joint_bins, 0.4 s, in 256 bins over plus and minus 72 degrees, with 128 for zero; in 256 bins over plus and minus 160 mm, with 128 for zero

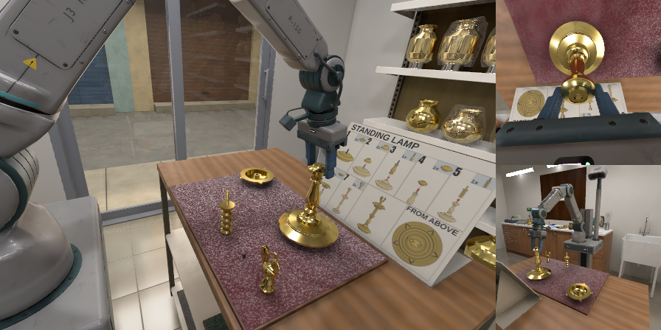R joints 1 32 0 93 0 42 0, 649 -11 207, 22 0 -98, 2 100 0, 51. Torso joints 546. Camera 197 -387 447, 49 77 -40, 85 -52 6

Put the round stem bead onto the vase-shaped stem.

128 129 128 129 128 126 128 95 128
